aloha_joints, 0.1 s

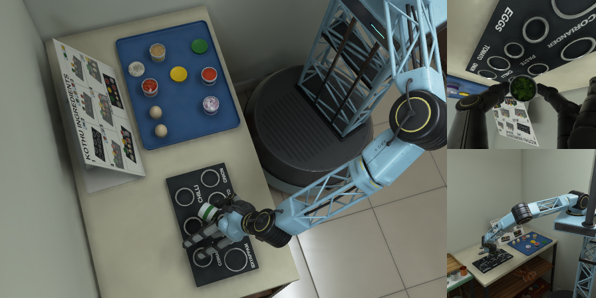R joints -60 89 -45 78 20 37 10, 745 226 103, 24 -57 -79, 93 37 1, 47, tips 0 -33 175, 30 126 155, 0 37 178, -30 125 157. Torso joints 829. Camera 1029 518 1702, -25 -26 -93, -81 59 6
[-1.044, 1.545, -0.784, 1.367, 0.343, 0.646, 0.173, 0.31, 0.000, -0.033, 0.175, 0.030, 0.126, 0.155, 0.000, 0.037, 0.178, -0.030, 0.125, 0.157, 0.829]

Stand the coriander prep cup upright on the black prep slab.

[-1.052, 1.545, -0.791, 1.378, 0.356, 0.626, 0.198, 0.21, 0.000, -0.027, 0.174, 0.030, 0.126, 0.156, 0.000, 0.029, 0.177, -0.030, 0.128, 0.154, 0.829]
